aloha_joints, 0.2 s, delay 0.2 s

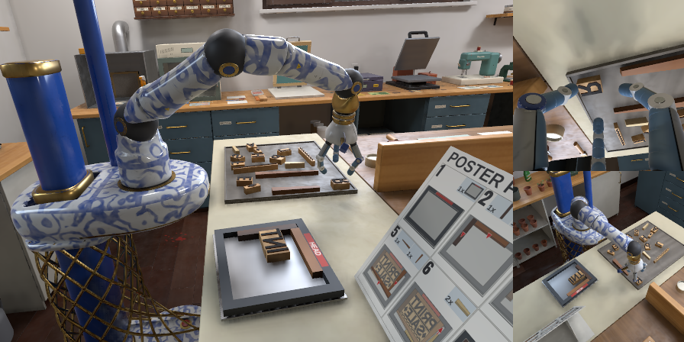R joints 37 57 55 77 -34 65 -120, 615 -14 85, 1 21 -98, -72 68 14, 68, tips 0 -42 146, 36 21 147, -36 21 146. Torso joints 573. Base. Camera 298 -879 452, 8 92 -39, 99 -11 -4
[0.647, 0.988, 0.952, 1.344, -0.599, 1.140, -2.090, 0.48, 0.000, -0.042, 0.146, 0.036, 0.021, 0.147, -0.036, 0.021, 0.146, 0.573, 0.000, 0.000, 0.000]

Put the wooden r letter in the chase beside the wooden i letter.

[0.613, 1.065, 0.991, 1.278, -0.628, 1.140, -2.273, 0.48, 0.000, -0.042, 0.146, 0.037, 0.021, 0.147, -0.036, 0.021, 0.146, 0.573, 0.000, 0.000, 0.000]
